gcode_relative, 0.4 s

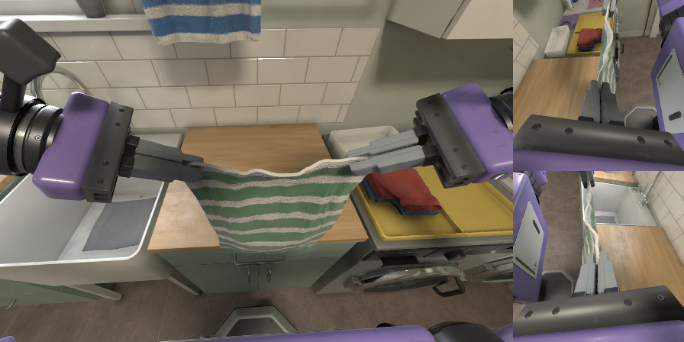R 295 -152 395, 19 82 -54, 95 -1 32, 7. L 295 73 394, 19 -82 -54, -95 0 -32, 6. Base. Head -3 48. Camera 129 -4 571, 67 -4 -74, -5 -100 0

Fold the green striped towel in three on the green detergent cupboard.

T1 G91 G1 X29.7 Y0.2 Z-14.7 A-0.1 B3.5 C0.0 S7.7
T2 G91 G1 X29.5 Y0.4 Z-14.1 A0.1 B3.5 C-0.1 S0.1
